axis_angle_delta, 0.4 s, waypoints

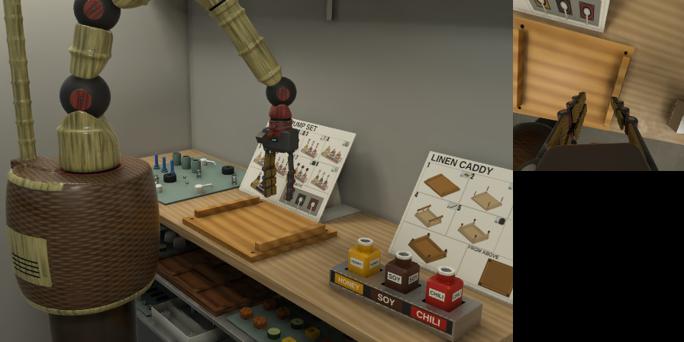R 365 -395 148, -1 0 -100, -4 -100 1, 52. Base. Camera -969 -1260 664, 78 56 -28, 58 -82 0

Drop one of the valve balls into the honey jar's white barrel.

position: 5.9 14.0 -1.3; rotation: 0.11 -0.11 -0.99 2.5
base: 0.0 0.0 0.0
